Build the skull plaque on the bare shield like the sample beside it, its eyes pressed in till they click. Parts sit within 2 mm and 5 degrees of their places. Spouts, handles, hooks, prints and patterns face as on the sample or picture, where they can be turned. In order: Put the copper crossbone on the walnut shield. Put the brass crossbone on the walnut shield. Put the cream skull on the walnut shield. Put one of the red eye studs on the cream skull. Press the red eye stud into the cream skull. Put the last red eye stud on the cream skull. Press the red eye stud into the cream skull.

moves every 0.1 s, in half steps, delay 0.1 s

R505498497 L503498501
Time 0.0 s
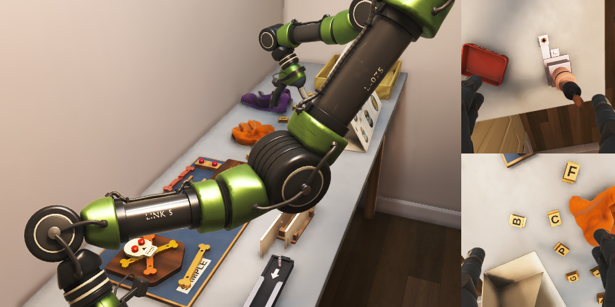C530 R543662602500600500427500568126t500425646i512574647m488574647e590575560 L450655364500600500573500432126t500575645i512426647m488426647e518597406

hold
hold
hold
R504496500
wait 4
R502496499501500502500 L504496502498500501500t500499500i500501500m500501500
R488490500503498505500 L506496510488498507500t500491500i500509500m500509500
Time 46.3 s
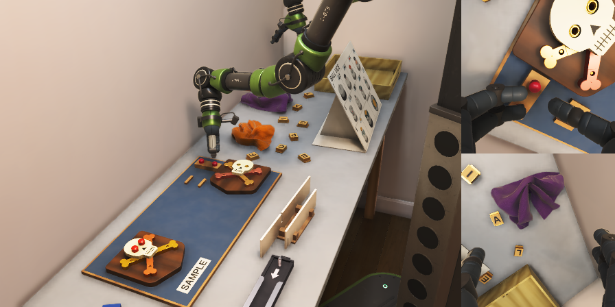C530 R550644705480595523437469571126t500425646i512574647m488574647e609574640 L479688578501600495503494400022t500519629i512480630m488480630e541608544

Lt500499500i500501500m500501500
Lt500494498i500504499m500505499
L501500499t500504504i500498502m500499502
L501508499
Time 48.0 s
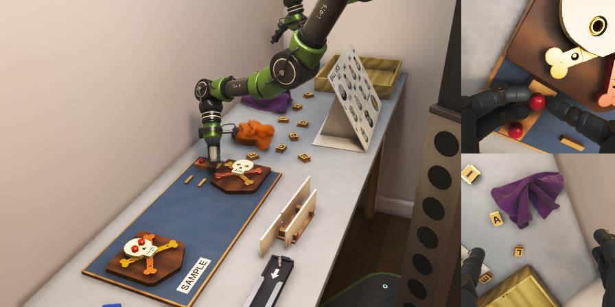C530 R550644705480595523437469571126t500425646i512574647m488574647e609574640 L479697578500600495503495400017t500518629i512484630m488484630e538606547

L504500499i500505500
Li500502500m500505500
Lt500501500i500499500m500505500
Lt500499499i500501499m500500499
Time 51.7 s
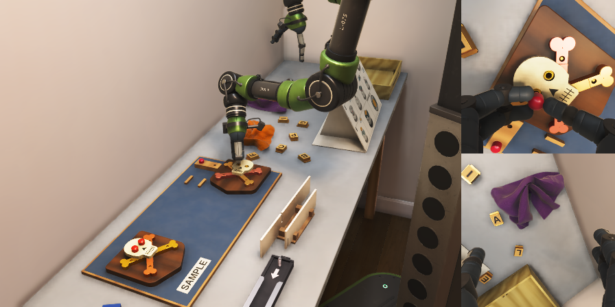C530 R550644705480595523437469571126t500425646i512574647m488574647e608573640 L498689569501600497503497400010t500514629i512487630m488488630e559615530

hold
hold
hold
hold
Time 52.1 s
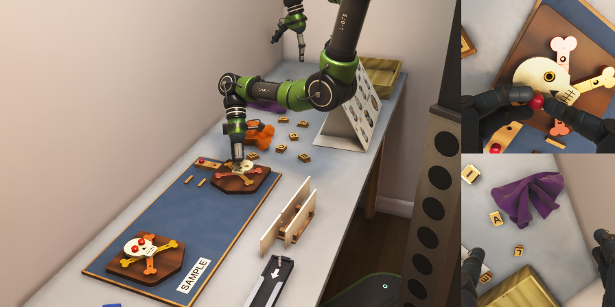C530 R550644705480595523437469571126t500425646i512574647m488574647e608573640 L498690569501600497503497400010t500514629i512487630m488488630e558615531

L503504500
L503508500
L503510500
L501508499t500499500
Li500501500
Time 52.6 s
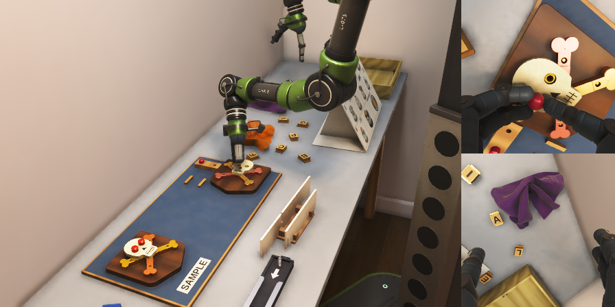C530 R550644705480595523437469571126t500425646i512574647m488574647e608573640 L498691570501600497503497400010t500514629i512487630m488488630e558615531

Lt500501500i500499500m500499500
L501498501t500502500i500498500m500498500
L501496504t500504500i500496500m500496500
L501486504t500504500i500495500m500496500
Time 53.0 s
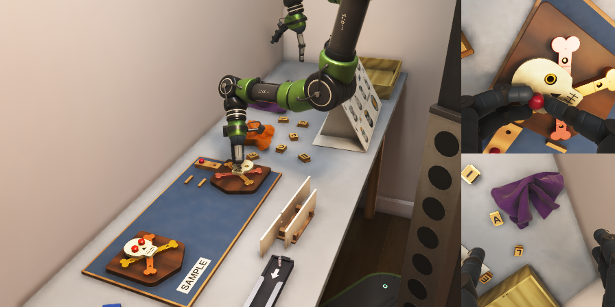C530 R550644705480595523437469571126t500425646i512574647m488574647e608573640 L498692570501600497503497400012t500516629i512486631m488487630e558615531

L501478504i500497500
L501474507i500498500m500497500
L502478511t500501500
L502486517
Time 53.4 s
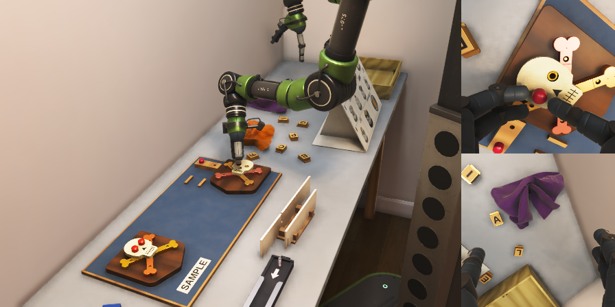C530 R550644705480595523437469571126t500425646i512574647m488574647e608573640 L498689571501600497503497400020t500519629i512482631m488483631e558615531

L501492521
L501498518
L502504514
L501508507
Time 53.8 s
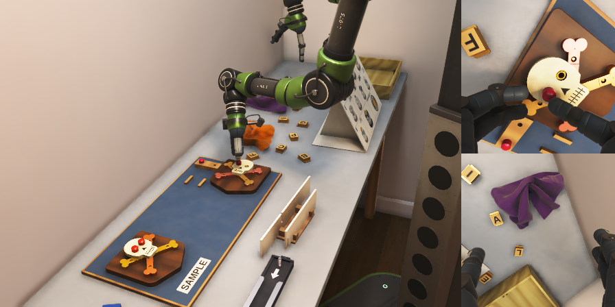C530 R550644705480595523437469571126t500425646i512574647m488574647e608573640 L498688574501600497503497400021t500519629i512482631m488482631e557614533

L503510503
L503514500
L501516499
L501522499
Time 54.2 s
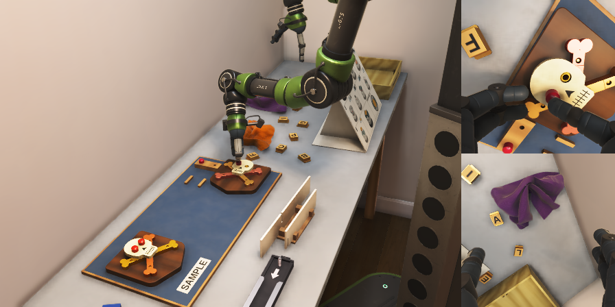C530 R550644705480595523437469571126t500425646i512574647m488574647e608573640 L498689575500600497503497400020t500519629i512482631m488482631e556614534

L503524500
L503526500
L501528501t500502504
Lt500502505
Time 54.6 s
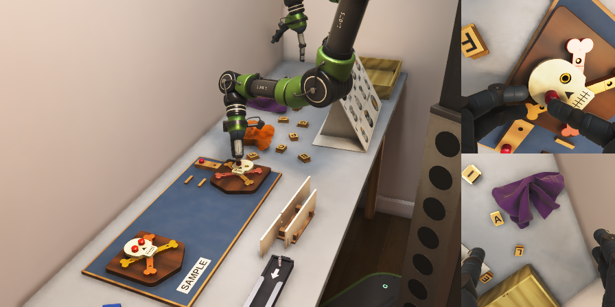C530 R551643704480595523437469571126t500425646i512574647m488574647e608573640 L498690574500600496504496400020t500518626i512482631m488482631e556614534

Lt500503506
Lt500503507
Lt500504508
hold
Lt500504509
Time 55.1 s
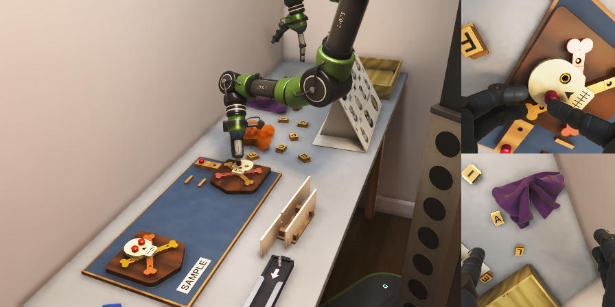C530 R551643704479595523437469571126t500425646i512574647m488574647e608573641 L498690574500600496504496400020t500518626i512482631m488482631e555614535

Lt500504509
L501520501
L503512500t500505509
L503500500
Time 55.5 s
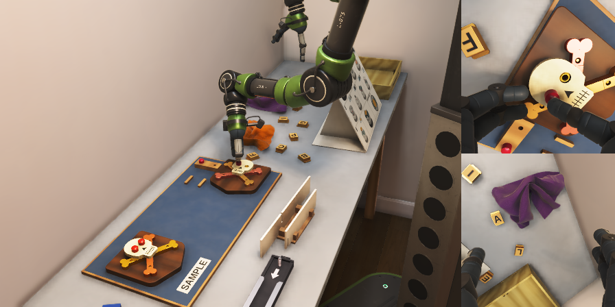C530 R551643704479595523437469571126t500425646i512574647m488574647e608572641 L498690574500600495504495400020t500518629i512482631m488482631e555614535

L501486499504502499500t500502504
L499474499504510502500t500499500i500502500m500502500
L492460500504522502500
L470448506501542501500t500498497
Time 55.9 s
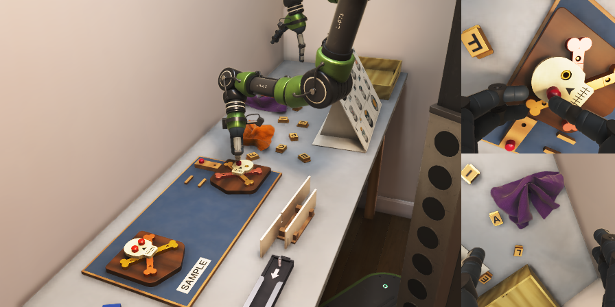C530 R550644705480595523437469571126t500425646i512574647m488574647e608573641 L497687575500600497501497400020t500519632i512482631m488483631e556614534

L446450515500562500500
L421464524497578500500
L404478529497586500500
L397496531496588501500
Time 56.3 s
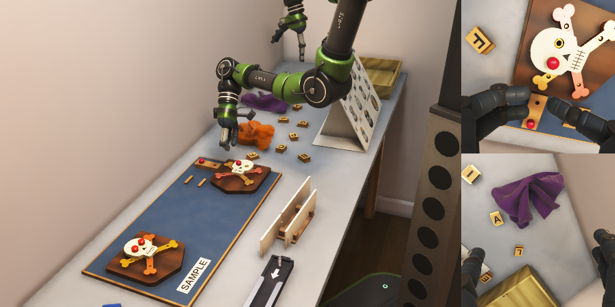C530 R551644704480595523437469571126t500425646i512574647m488574647e609574640 L489680577499600497469497405018t500518630i512483631m488484630e556614534

L397508531497588503500
L409522525497584503500
L421528521500576503500
L447532514500558503500
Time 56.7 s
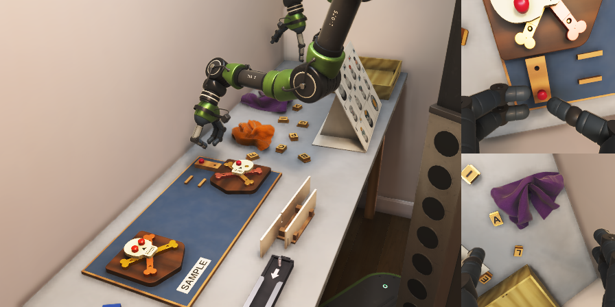C530 R550644705480595523437469571126t500425646i512574647m488574647e608574640 L473682582498600496430496429017t500518630i512483631m488484630e550612538

L467528509501542504500
L487524504
L496518501501512501500
hold
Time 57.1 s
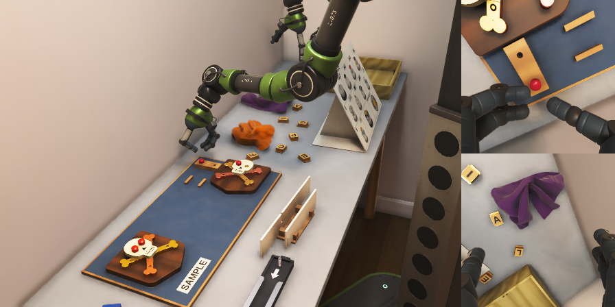C530 R550644705480595523437469571126t500425646i512574647m488574647e609574640 L467686584496600497416495446017t500518630i512483631m488484630e548611539

hold
hold
hold
L503510497
L504522499
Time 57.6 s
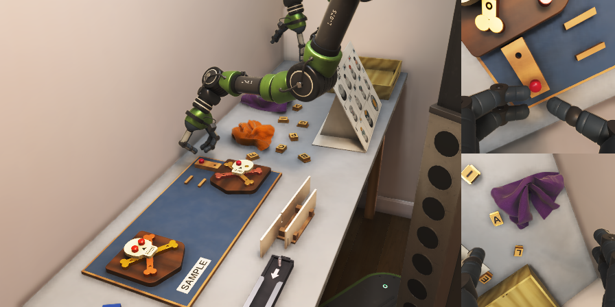C530 R550644705480595523437469571126t500425646i512574647m488574647e609574640 L467688584496600497415495447017t500518630i512483631m488484630e548611539

L504530499
L504534499501500501500
L501532499
L503530497
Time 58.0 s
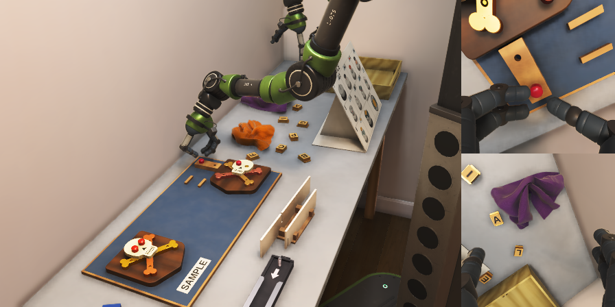C530 R550644705480595523437469571126t500425646i512574647m488574647e609574640 L467692584496600497415495447017t500518630i512483631m488484630e547611540

L501526499
L501520499
L501516499
L501510499
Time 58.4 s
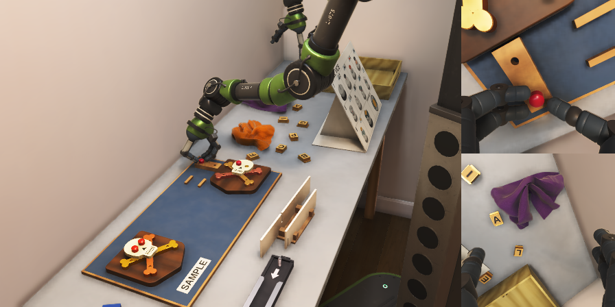C530 R550644705480595523437469571126t500425646i512574647m488574647e609574640 L467696584495600497415495447017t500518630i512483631m488484630e546610541

hold
hold
hold
Lt500496500i500504500m500504500
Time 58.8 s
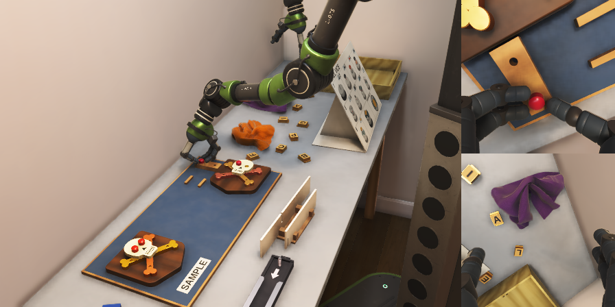C530 R551644705480595523437469571126t500425646i512574647m488574647e608574640 L467697584495600497415495447017t500518629i512484630m488484630e545610541

Lt500495500i500505500m500505500
Lm500505500
Lt500495500i500505500m500505500
Lt500501500i500499500m500505500
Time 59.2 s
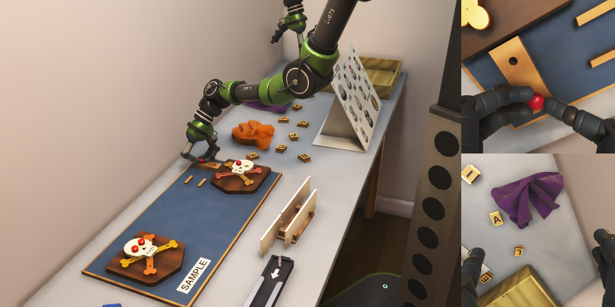C530 R550644705480595523437469571126t500425646i512574647m488574647e608573640 L467697584495600497415495447010t500514629i512487630m488488631e545610541

Lt500499499i500501499m500501499
Lt500498499
hold
hold
